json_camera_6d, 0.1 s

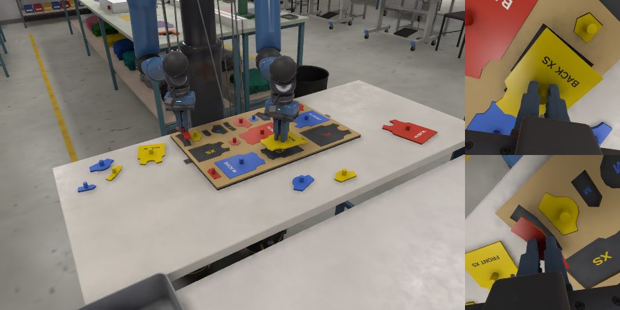R -167 -95 1230, 4 85 53, 100 -2 -4, 11. L 155 -59 1150, 4 84 53, 83 27 -49, 13. Base. Camera 630, -4 -85 -53
{"right": {"position": [-0.167, -0.095, 1.230], "rotation": [0.024, -0.532, 0.846, 0.999, -0.020, -0.041], "gripper": 0.011}, "left": {"position": [0.155, -0.059, 1.150], "rotation": [0.562, -0.463, 0.685, 0.826, 0.271, -0.494], "gripper": 0.013}, "base": [0.000, 0.000, 0.000]}

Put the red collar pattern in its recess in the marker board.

{"right": {"position": [-0.172, -0.089, 1.240], "rotation": [-0.008, -0.532, 0.847, 0.999, -0.037, -0.014], "gripper": 0.000}, "left": {"position": [0.155, -0.050, 1.156], "rotation": [0.528, -0.474, 0.705, 0.848, 0.252, -0.466], "gripper": 0.000}, "base": [0.000, 0.000, 0.000]}
